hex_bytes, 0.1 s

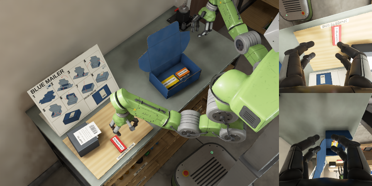R 335 1147 1184, -31 93 -22, 60 1 -80, 29, tips 18 -23 147, 18 23 146, -18 23 146, -18 -23 147. L -73 1217 614, 1 100 1, -86 1 -51, 60, tips 19 38 147, 18 -38 146, -18 -38 147, -18 38 146. Base. Camera 1338, 0 83 55, 100 0 0

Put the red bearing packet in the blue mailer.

7FB7FF801800800800C338008008008008008008008008008008008008268A08B27FE80079685F800800800800800800800800800800800800800800800
